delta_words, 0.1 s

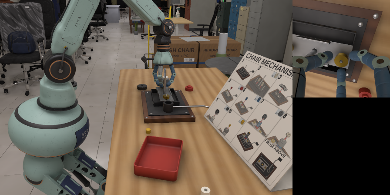R 76 389 1089, 0 99 -16, 30 15 94, 36, tips 0 -26 146, 23 13 147, -22 13 146. Base. Camera 1304, 0 39 92, 100 0 0

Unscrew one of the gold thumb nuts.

R right 0 cw 29 tipright 5 open 1t500499500i500501500m500500500
